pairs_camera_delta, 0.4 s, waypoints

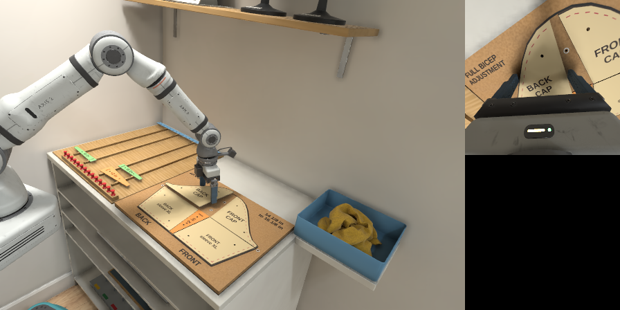R -89 130 1106, -4 88 48, 41 45 -79, 103. Base. Camera 665, 10 -89 -45

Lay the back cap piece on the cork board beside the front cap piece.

position x=-1 y=+9 z=+5 grip=-14
